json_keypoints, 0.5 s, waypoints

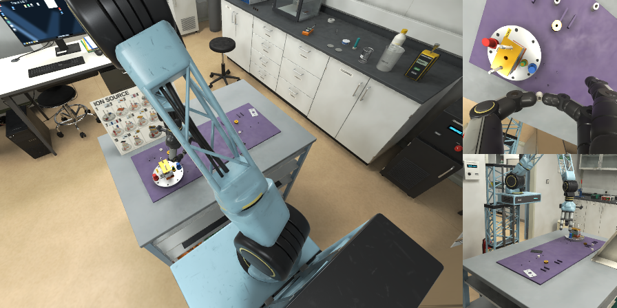R 612 -7 131, 0 0 -100, 44 -90 0, 8, tips 0 -18 157, 30 94 177, 0 14 160, -30 108 170. Base. Camera 0 160 914, 49 -36 -80, -59 -81 0
{"arm": {"points": [611.4, -6.1, 250.9, 605.6, 6.1, 130.8, 617.9, -19.2, 131.0], "thumb": [0.0, -17.7, 157.4], "index": [30.3, 94.3, 176.7], "middle": [0.0, 13.7, 159.6], "ring": [-30.3, 108.2, 170.2]}, "base": [0.0, 0.0, 0.000]}

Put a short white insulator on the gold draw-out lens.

{"arm": {"points": [609.7, 77.8, 265.1, 604.3, 86.3, 145.1, 614.3, 69.0, 145.1], "thumb": [0.0, -13.5, 155.5], "index": [30.3, 94.2, 176.8], "middle": [0.0, 6.7, 156.4], "ring": [-30.3, 108.5, 170.0]}, "base": [0.0, 0.0, 0.001]}
